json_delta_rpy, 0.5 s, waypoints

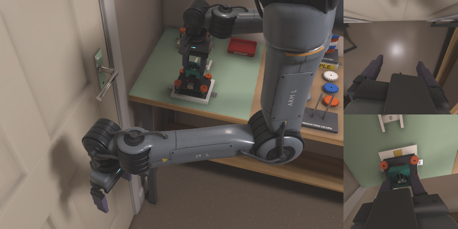R 350 -126 98, 0 0 -100, -98 -19 0, 48. L 330 380 71, 0 0 -100, 0 -100 0, 94. Base. Camera -23 729 852, 33 -61 -72, -88 -47 0

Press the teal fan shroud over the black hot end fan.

{"right": {"position": {"x": -0.2, "y": -1.7, "z": -8.4}, "grip": 0.39}}
